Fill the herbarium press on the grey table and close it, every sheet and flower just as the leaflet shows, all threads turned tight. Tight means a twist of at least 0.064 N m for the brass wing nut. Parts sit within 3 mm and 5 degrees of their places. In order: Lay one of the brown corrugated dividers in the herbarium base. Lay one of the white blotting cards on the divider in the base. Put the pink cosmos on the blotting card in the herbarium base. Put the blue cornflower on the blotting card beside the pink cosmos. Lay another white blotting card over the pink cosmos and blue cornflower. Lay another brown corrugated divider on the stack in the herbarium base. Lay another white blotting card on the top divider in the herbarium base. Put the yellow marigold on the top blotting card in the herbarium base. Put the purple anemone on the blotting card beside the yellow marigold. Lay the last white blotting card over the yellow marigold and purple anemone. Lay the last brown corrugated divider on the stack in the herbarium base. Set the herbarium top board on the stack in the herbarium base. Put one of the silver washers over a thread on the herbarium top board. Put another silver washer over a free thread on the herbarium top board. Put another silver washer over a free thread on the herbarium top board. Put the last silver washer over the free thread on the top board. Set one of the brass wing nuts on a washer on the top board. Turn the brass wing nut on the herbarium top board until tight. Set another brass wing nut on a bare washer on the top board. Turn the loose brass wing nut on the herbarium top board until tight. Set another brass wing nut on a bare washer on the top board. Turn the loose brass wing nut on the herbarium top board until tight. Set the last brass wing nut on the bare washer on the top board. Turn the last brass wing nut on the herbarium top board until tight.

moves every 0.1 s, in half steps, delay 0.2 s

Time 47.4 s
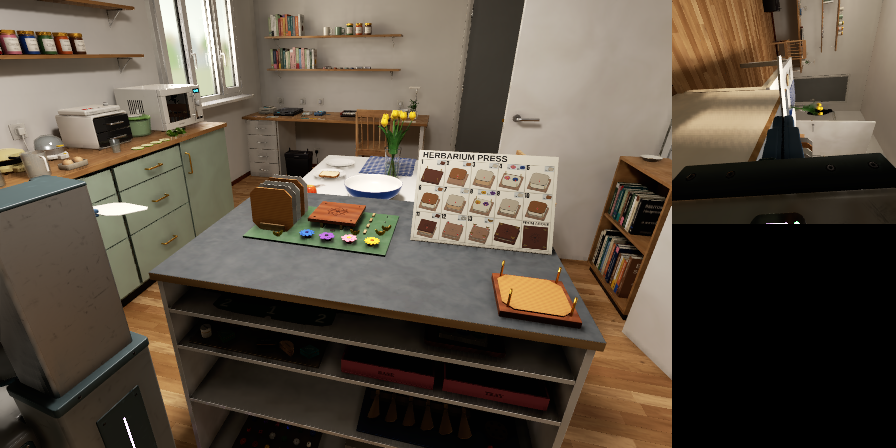C525 R319609505533519592506402517001e296521407

B468498537
R501500502 B476499526
B485499516
R501500502 B493499505
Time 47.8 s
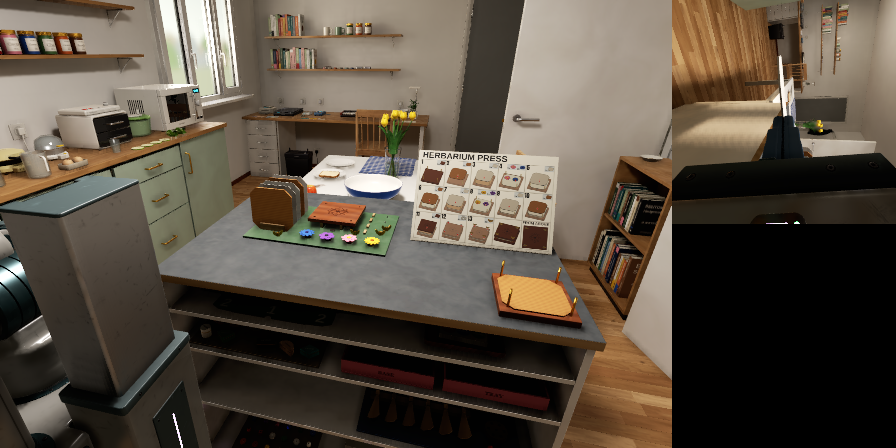C525 R318609494521519596504402518001e306521395

B494499496
B485499484
B471500469
R506498501 B458501450
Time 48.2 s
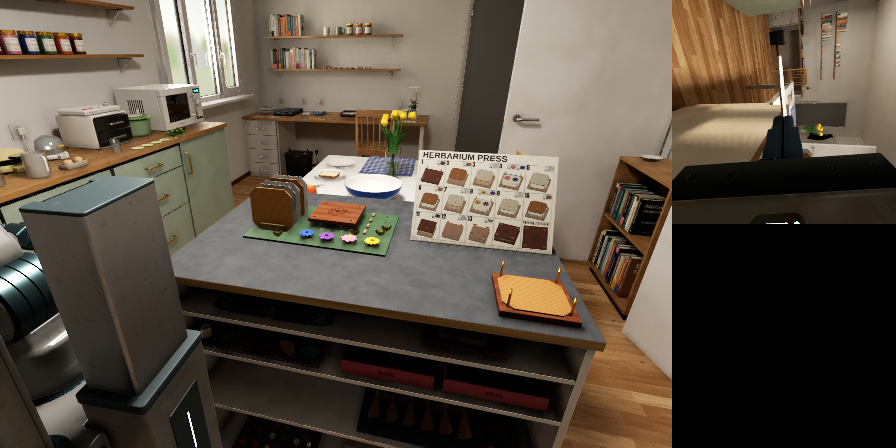C525 R320609493520519596504402518001e310521394

R507500502 B448503434
R504500502 B441504426
B435505421
R502498499 B432506419
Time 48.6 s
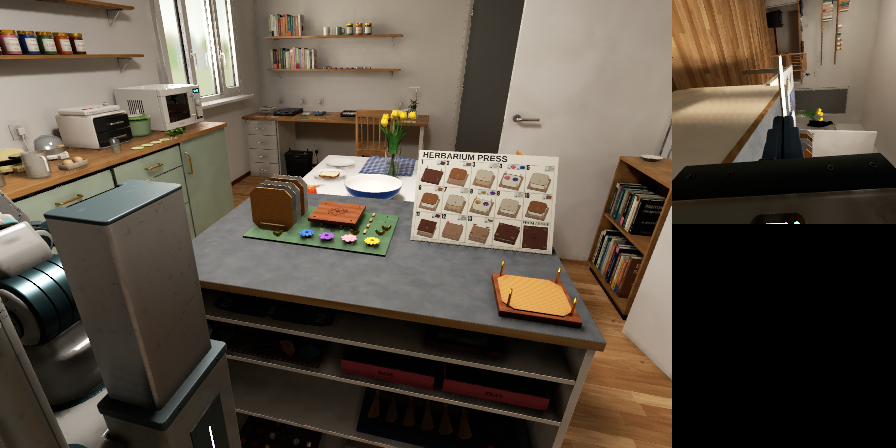C525 R354609496532519593506402518001e333521400

B432506419
B435506423
B440506432
B447505441
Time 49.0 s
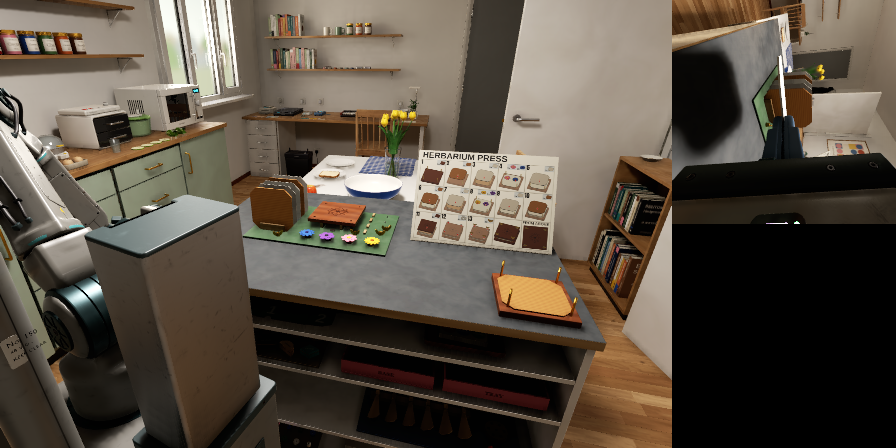C525 R408609492551519584510402516001e367521403

B457504454
B469503469
R496500501 B481502483
R494500502
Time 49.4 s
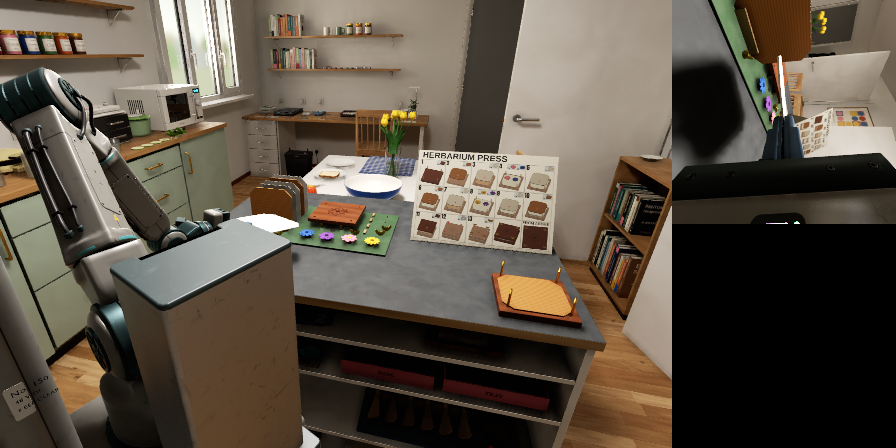C525 R448609481564519574512402514001e390521401

hold
hold
hold
R502500499
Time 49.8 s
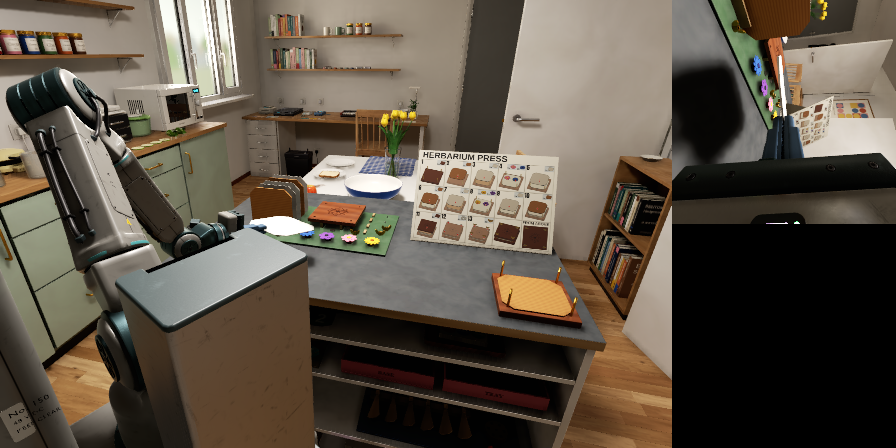C525 R451609480565519574512402514001e392521400

hold
hold
hold
hold
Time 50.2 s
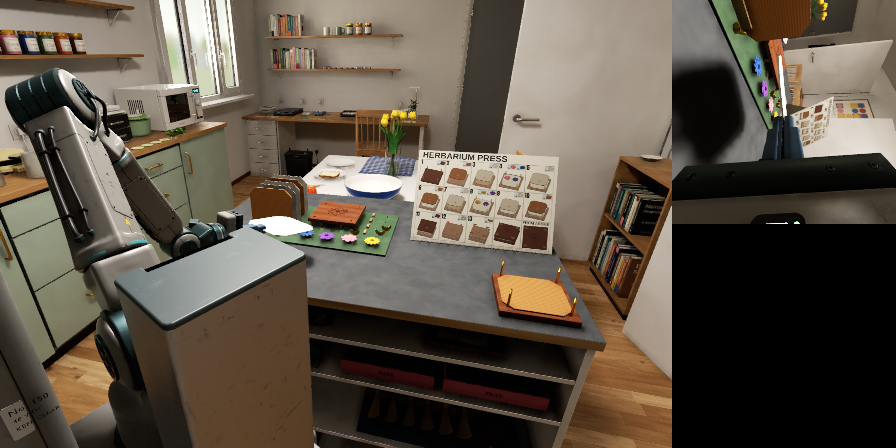C525 R451609480565519573512402514001e392521400

hold
B500500500
B496500494
B489500482
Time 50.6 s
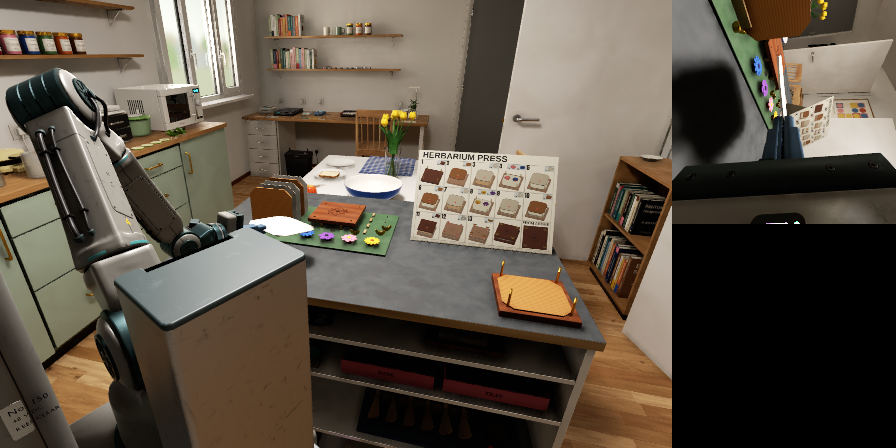C525 R451609479566519573512402514001e392521400

B478501466
R506500498 B469501454
B461501446
B457502439
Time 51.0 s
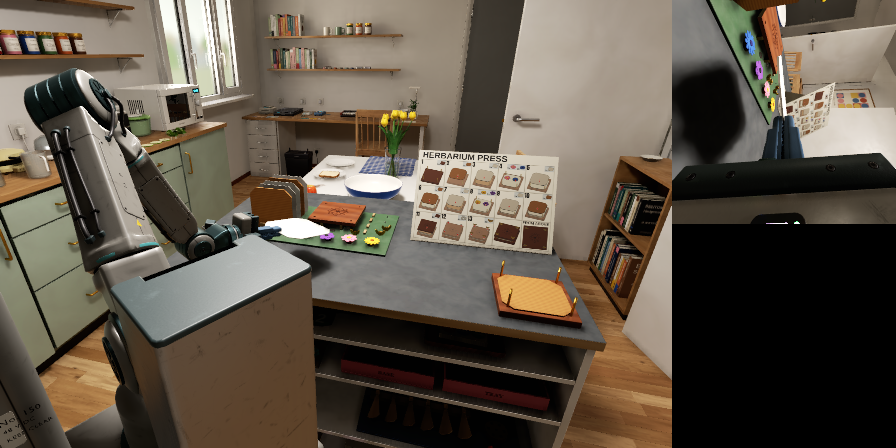C525 R471609473573519566514402513001e403521400

R502498499 B454502430
B453503426
B454502429
B458502434
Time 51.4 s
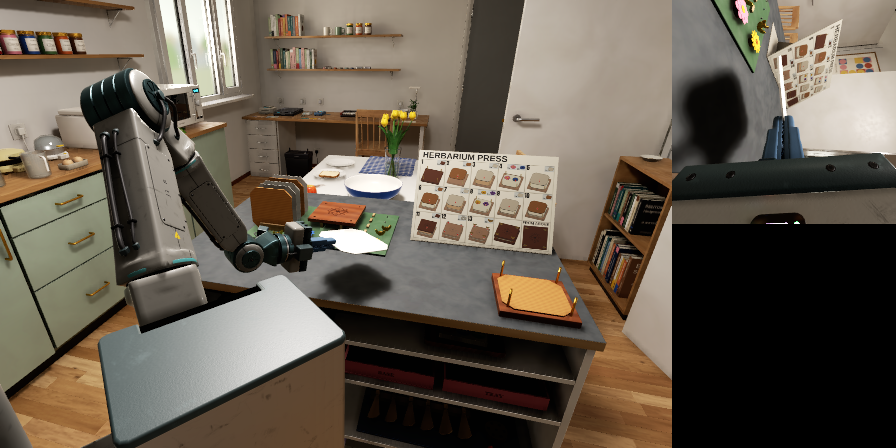C525 R509609452584519551516402510001e428521394

R498500501 B465501444
B473501455
R497500502 B482500470
B491500485
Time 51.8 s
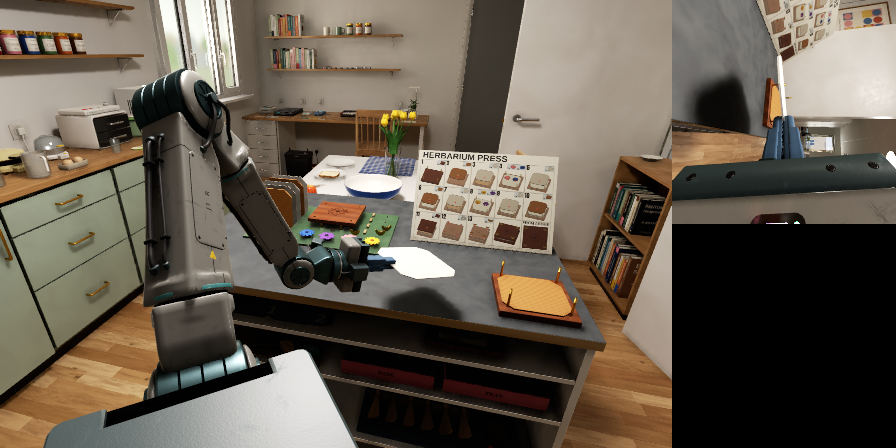C525 R537609429591519536517402507001e448521385

R495500504 B502500491
B513500483
R500502503 B524499467
B534498449
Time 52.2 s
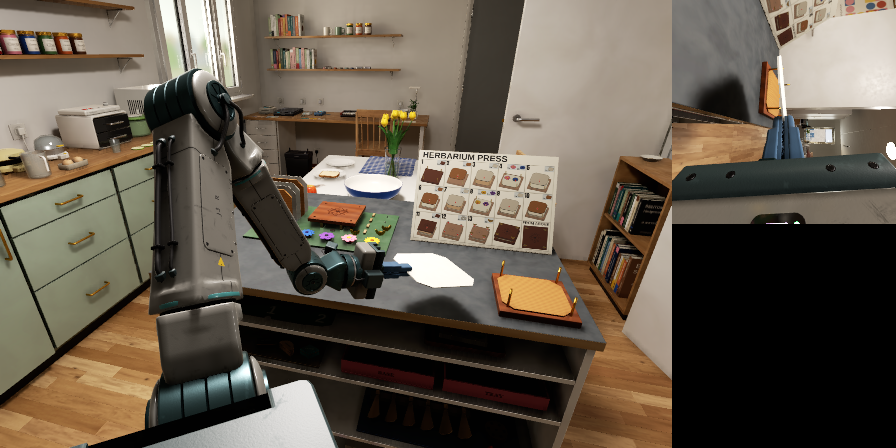C525 R540609427592519534517402506001e450521385

R504500499 B543497437
B551496430
B557495424
B561495419
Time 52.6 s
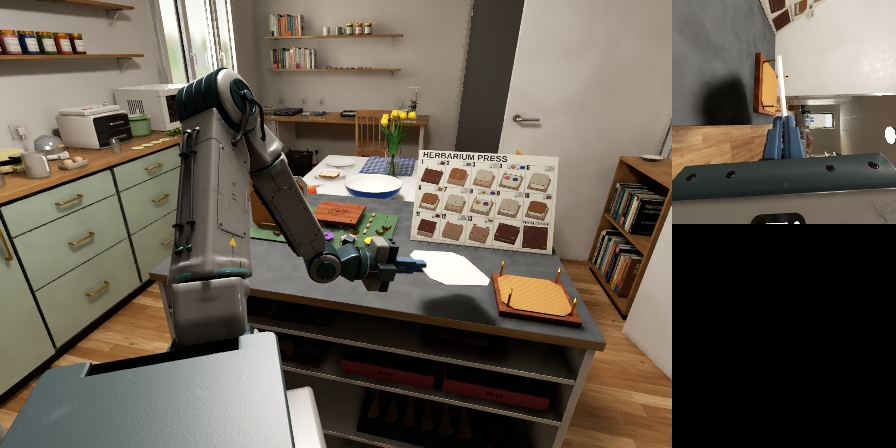C525 R553609430596518519518402504001e458521404

B562494418
B562494419
R502500499 B560494422
B556495430
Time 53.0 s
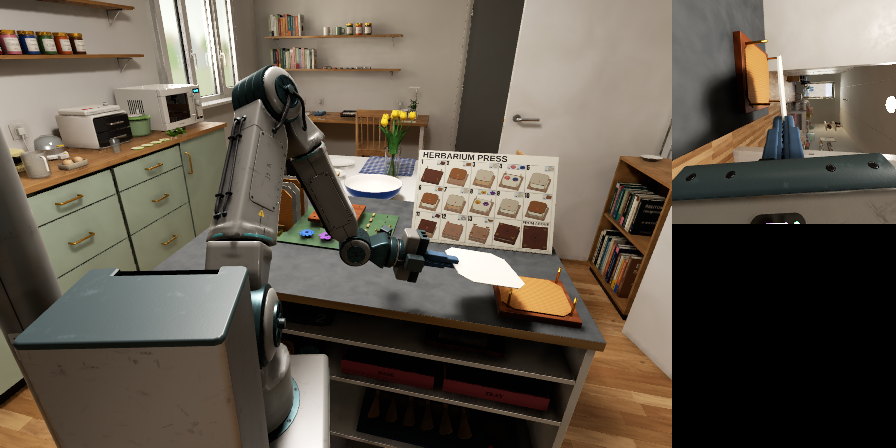C525 R574609432598519496519402499001e475521429

B550496439
B542497449
B533497460
R498500501 B523498472
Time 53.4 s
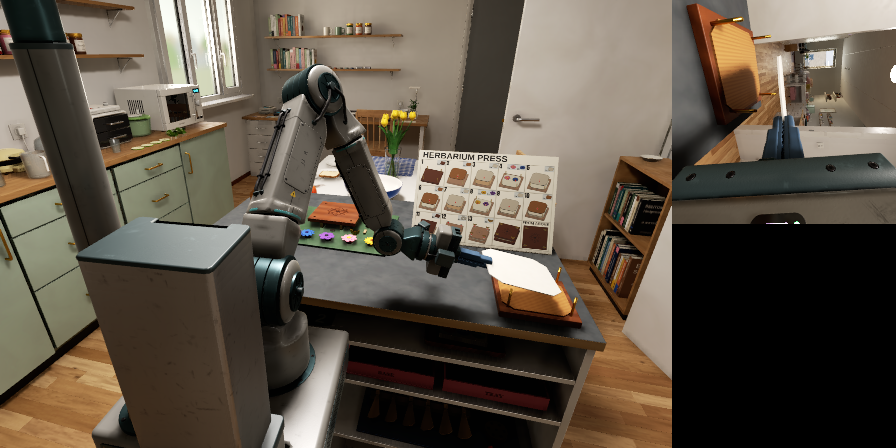C525 R590609432596519477518402496001e492521446

B512498488
R497498502
R497498500
hold
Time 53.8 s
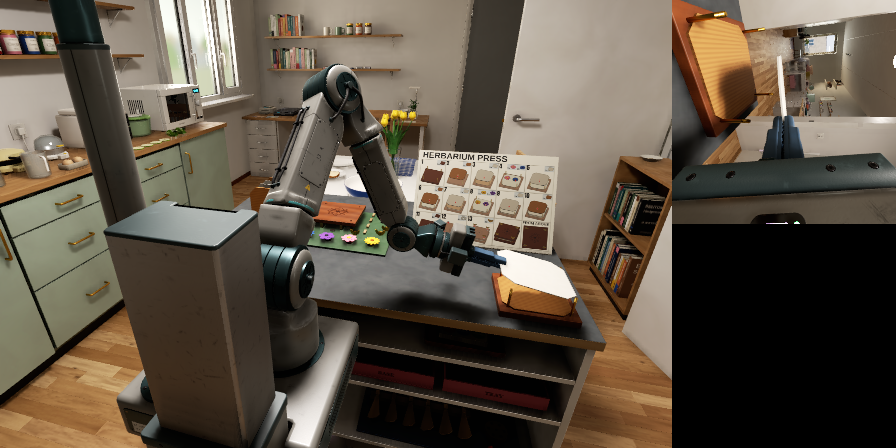C525 R595609432594519473518402495001e497521451

hold
hold
hold
hold
